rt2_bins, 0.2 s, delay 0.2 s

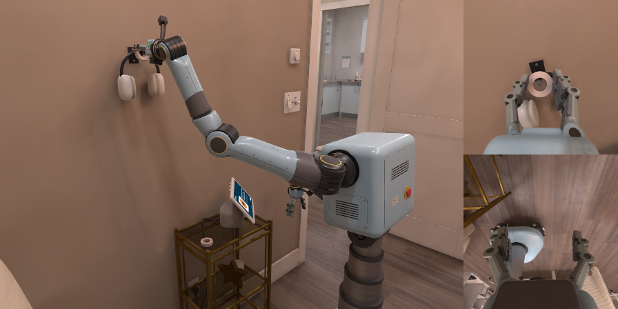R 495 -241 641, -11 0 -99, 0 -100 0, 104. L 658 506 1485, 100 -9 2, -8 -96 -25, 45. Camera -445 1075 1451, 71 -64 -29, -67 -74 -1

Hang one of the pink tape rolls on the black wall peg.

0 128 128 128 128 128 128 0 129 128 124 127 104 127 174
